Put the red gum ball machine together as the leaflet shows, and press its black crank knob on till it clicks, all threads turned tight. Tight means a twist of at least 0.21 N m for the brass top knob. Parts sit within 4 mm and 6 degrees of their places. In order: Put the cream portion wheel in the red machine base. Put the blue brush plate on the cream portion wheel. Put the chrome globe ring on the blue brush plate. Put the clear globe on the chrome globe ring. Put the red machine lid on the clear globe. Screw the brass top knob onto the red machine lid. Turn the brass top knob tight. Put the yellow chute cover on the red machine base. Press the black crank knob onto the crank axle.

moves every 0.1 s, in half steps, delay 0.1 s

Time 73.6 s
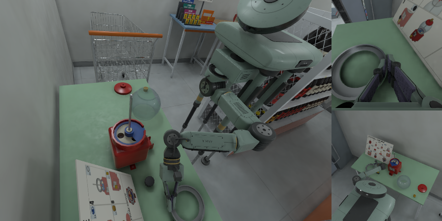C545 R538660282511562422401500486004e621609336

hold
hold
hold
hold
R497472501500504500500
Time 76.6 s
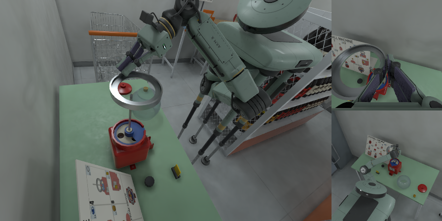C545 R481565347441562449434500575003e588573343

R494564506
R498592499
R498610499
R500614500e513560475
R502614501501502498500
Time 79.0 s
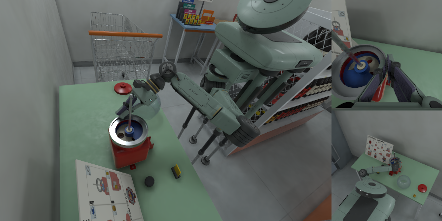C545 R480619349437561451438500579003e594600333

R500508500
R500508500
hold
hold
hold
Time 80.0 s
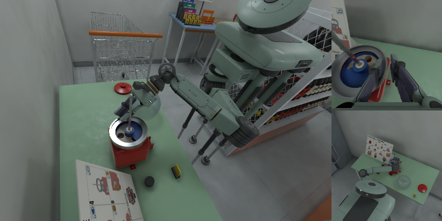C545 R480620349438561451438500579019e594601333

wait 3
R512482510500500500540
R526460519500500500540
R540440530500500500540
R541436536500502500540
R533448540500512500540
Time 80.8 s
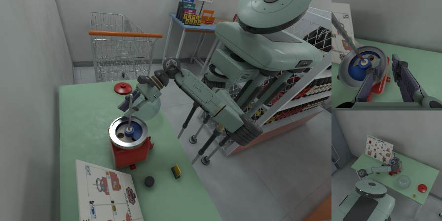C545 R485613353437561451438500579032e596597333

R524466541500522500540
R511486545501532498540
R505500548501536498540
R501506550500536500540
R499508549500536500540
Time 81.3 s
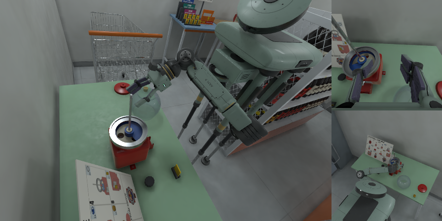C545 R490605364429561465456500590076e601599333

R498510544500532500533
R499508535500526500500
R498506525500520500500
R499502513500514500500
R500502504500508500500
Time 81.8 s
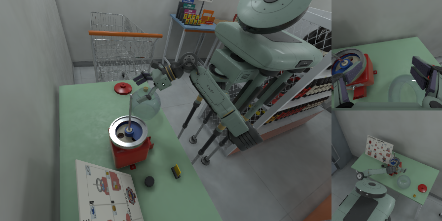C545 R490607374422561484480500598118e602607332

hold
hold
R500500500
R500490500e500490500
R500476500e500476500
R500468500e500468500
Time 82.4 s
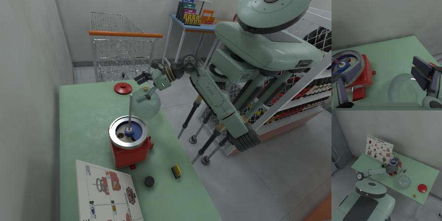C545 R490607375422561487484500599118e602608332

R500472500e500470500
R500486500
hold
hold
hold
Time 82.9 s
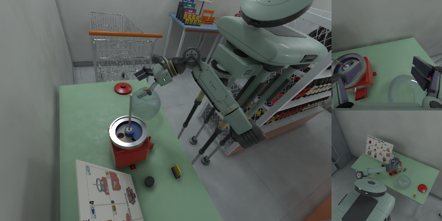C545 R490602375422561487484500599118e602602332

hold
hold
B501504500
B502510500
B503518500
B504525500
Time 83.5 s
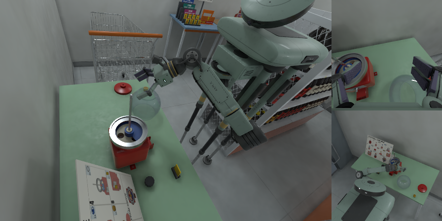C545 R490602372422561487484500599118e602602331

R500500500 B506532500
B507536500
B508539500
B507540500
B507541500
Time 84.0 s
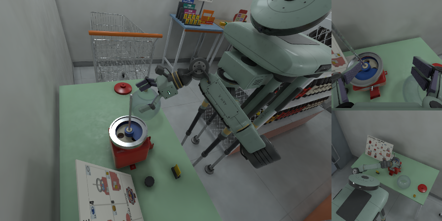C545 R495602355422561487484500599118e606602314

B507540500
B507538499
B506533499
B506528500
B504521500
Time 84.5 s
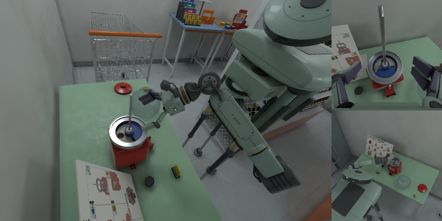C545 R500602336422561487484500599118e611602295

B503513500
hold
hold
hold
hold
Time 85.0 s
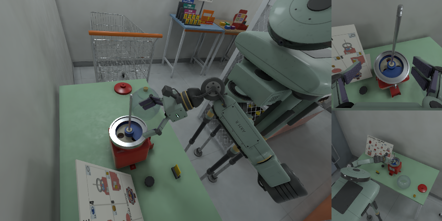C545 R500602332422561487484500599118e613602289

hold
R501500513501512498500
R502502530504526498500
R504506564505540496500
R505510593506548494500
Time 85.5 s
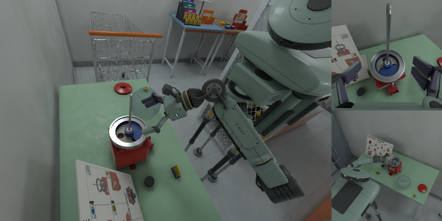C545 R501602336422562497496499600118e613605289

R507512616506552494500
R509512620505552496500
R511512621505552496500
R512514619505552496500
R513518617504552498500
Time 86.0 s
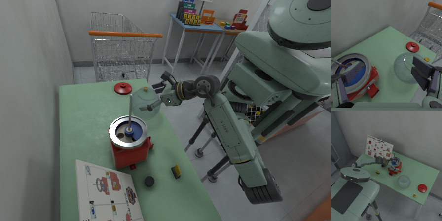C545 R503605365432565534540494591118e600611288

R514524616504554498500
R509532601504546498500
R503540580504536498500
R499540554503524499500
R495534530503514499500
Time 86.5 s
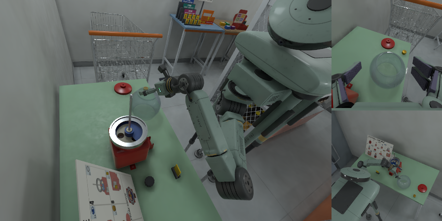C545 R505613391452564559572491568118e582617290

R495520511
R498508503500502500500
hold
hold
hold
R496514507
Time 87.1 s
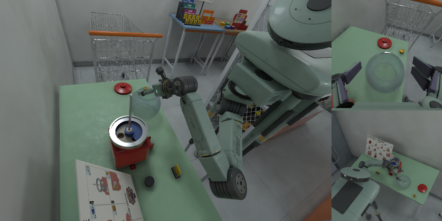C545 R504616394454564562575491565118e579621292

R491532513
R488542519
R489542517
R493534515
R495524511e491516506
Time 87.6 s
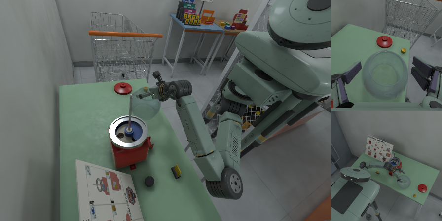C545 R502625397455564562575490565118e577624293

R497514505
hold
hold
R500498500
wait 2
R500500500500500500472
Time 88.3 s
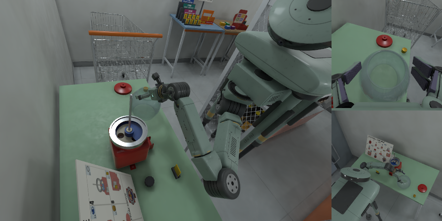C545 R501627398454564562575491565118e576627293

hold
hold
hold
hold
hold
